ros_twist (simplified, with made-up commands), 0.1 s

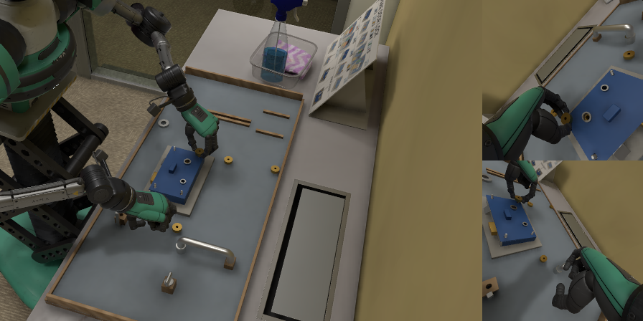R 451 -236 862, 1 0 -100, 82 57 1, 17, tips 17 25 106, 17 69 108, 6 43 74, -10 40 66, -22 39 59. L 465 68 825, 1 1 -100, -97 24 0, 16, tips 15 -28 124, 24 -60 125, 7 -58 125, -10 -42 56, -22 -41 51. Base. Camera 766 -883 1838, -13 68 -72, 96 27 8

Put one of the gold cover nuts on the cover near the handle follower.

right_twist: {linear: {x: 0.000, y: 0.000, z: 0.000}, angular: {x: 0.00, y: 0.00, z: 0.00}}
right_gripper: {position: 0.017}
right_thumb: {thumb_x: 0.000, thumb_y: 0.000, thumb_z: 0.000}
right_index: {index_x: 0.000, index_y: 0.000, index_z: 0.000}
right_middle: {middle_x: 0.000, middle_y: 0.000, middle_z: 0.000}
right_ring: {ring_x: 0.000, ring_y: 0.000, ring_z: 0.000}
right_little: {little_x: 0.000, little_y: 0.000, little_z: 0.000}
left_twist: {linear: {x: 0.006, y: -0.001, z: -0.025}, angular: {x: 0.00, y: 0.00, z: 0.00}}
left_gripper: {position: 0.001}
left_thumb: {thumb_x: 0.000, thumb_y: 0.000, thumb_z: 0.000}
left_index: {index_x: 0.000, index_y: 0.000, index_z: 0.000}
left_middle: {middle_x: 0.000, middle_y: 0.000, middle_z: 0.000}
left_ring: {ring_x: 0.000, ring_y: 0.000, ring_z: 0.000}
left_little: {little_x: 0.000, little_y: 0.000, little_z: 0.000}
cmd_vel: {linear: {x: 0.000, y: 0.000}, angular: {z: 0.00}}
